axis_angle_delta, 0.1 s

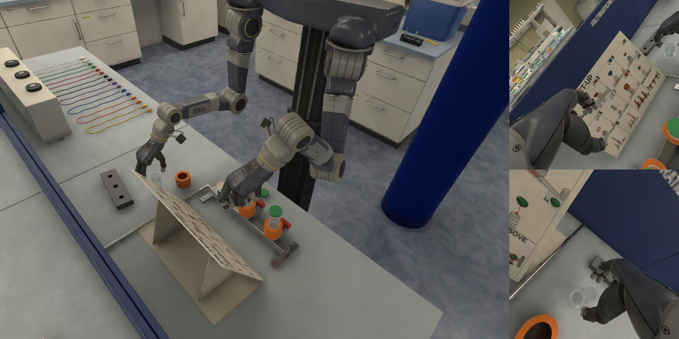R 532 -204 79, -1 0 -100, 100 0 -1, 57, tips 14 11 125, 24 82 126, 6 82 125, -10 40 66, -22 39 60. L 501 239 282, 0 0 -100, -90 44 0, 56, tips 15 -11 124, 24 -82 126, 6 -82 125, -10 -40 66, -22 -39 59. Base. Camera 874 627 895, -53 -50 -68, -71 70 4

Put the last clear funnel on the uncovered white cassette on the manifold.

right position: -0.1 0.0 -4.0; rotation: -0.54 -0.84 0.00 0.5; gripper: 5.7; thumb: 0.0 0.0 0.0; index: 0.0 0.0 0.0; middle: 0.0 0.0 0.0; little: 0.0 0.0 0.0
left position: 0.0 0.0 0.0; gripper: 5.6; thumb: 0.0 0.0 0.0; index: 0.0 0.0 0.0; middle: 0.0 0.0 0.0; ring: 0.0 0.0 0.0; little: 0.0 0.0 -0.1
base: 0.0 0.0 0.0
